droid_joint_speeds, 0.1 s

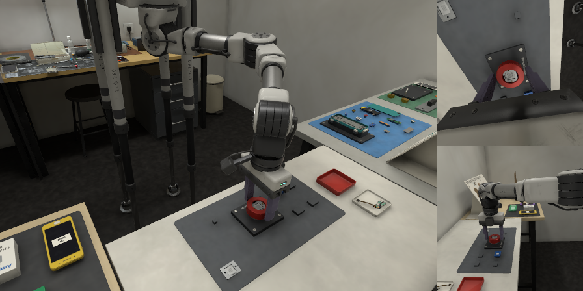R joints -36 92 97 76 86 84 49, 848 -18 39, -1 1 -100, -100 -3 1, 63. Torso joints 614. Camera 1180 -348 487, -71 46 -54, 52 85 4

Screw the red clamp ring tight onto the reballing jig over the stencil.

[0.00, 0.00, 0.00, -0.01, -0.01, 0.01, -0.05, 0.57, 0.000]
